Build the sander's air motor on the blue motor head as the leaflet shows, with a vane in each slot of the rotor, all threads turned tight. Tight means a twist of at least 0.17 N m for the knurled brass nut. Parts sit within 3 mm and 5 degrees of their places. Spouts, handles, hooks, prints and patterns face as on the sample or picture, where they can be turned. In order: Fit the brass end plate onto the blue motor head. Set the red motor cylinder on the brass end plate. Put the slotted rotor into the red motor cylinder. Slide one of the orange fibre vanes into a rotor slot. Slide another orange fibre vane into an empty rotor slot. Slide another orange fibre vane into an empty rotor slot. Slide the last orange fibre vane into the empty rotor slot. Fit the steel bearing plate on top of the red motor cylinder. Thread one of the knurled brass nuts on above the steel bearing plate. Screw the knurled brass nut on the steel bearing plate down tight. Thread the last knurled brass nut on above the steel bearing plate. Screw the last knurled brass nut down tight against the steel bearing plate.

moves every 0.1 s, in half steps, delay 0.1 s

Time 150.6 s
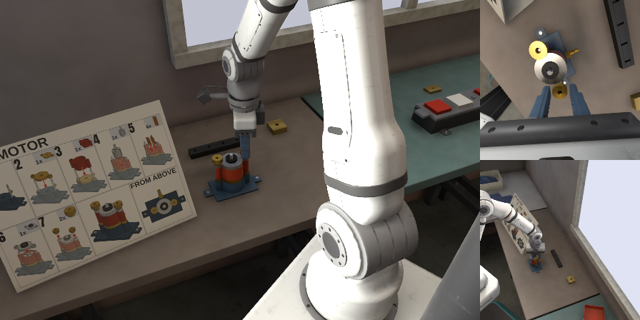C541 R501650430500600500488500599031e527521375

R500498500500382500500
R500500500500382500500
R500500500500382500500
R500500500500384500500
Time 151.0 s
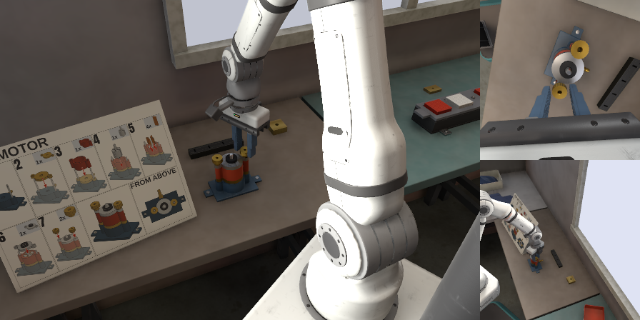C541 R501650430500600500418500557031e527521374

R500498500500384500500
R500498500500390500500
R500500500500428500500
hold
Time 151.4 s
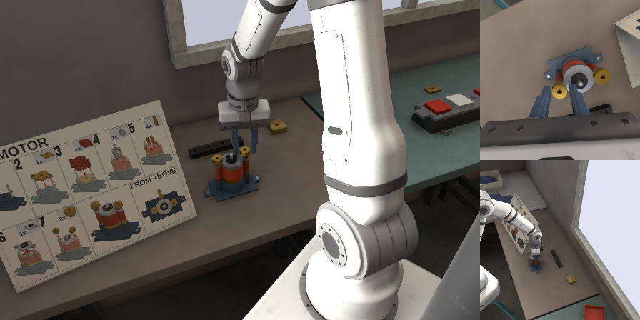C541 R501650430500600500401500483031e527521375

R501500498500496500500
hold
R500500500500502500469
R500500500500506500500
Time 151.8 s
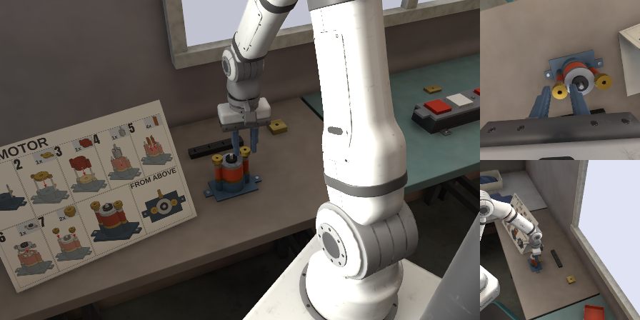C541 R501650430500600500402500478031e527521374

R500500500500518500500
R500500500500554500500
R500500500500592500500
R500500500500612500500
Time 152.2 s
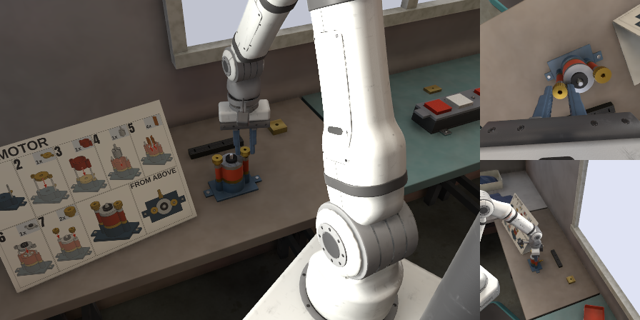C541 R501650430500600500400500504024e527521375

R500500500500616500500
R500500500500618500500
R500500500500618500500
R500500500500618500500
